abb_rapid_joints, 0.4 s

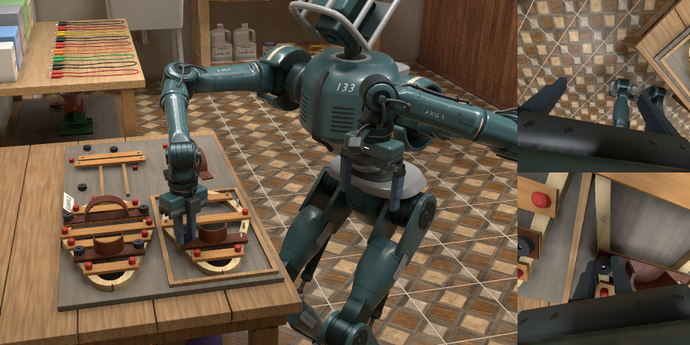R joints 97 18 -112 78 -79 72 147, 524 -77 61, 0 1 -100, -100 1 0, 23. L joints 118 71 -93 111 107 -108 42, 380 342 274, 0 0 -100, 0 -100 0, 110. Torso joints 255. Base. Camera 1371 1055 855, -63 -66 -41, -72 69 0
T_ROB_R: MoveAbsJ [96.8,17.9,-112.3,77.6,-78.7,71.5,147.1], vmax, fine, tool0;
T_ROB_R: g_MoveTo 23.0;
T_ROB_L: MoveAbsJ [117.5,71.5,-93.3,110.6,106.7,-107.8,41.5], vmax, fine, tool0;
T_ROB_L: g_MoveTo 110.0;
Set_torso [255.2];
Set_base [0.0,0.0,0.0];

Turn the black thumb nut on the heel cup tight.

T_ROB_R: MoveAbsJ [96.8,18.0,-112.3,77.8,-78.8,71.4,147.8], vmax, fine, tool0;
T_ROB_R: g_MoveTo 34.0;
Set_base [-0.1,-0.1,0.0];
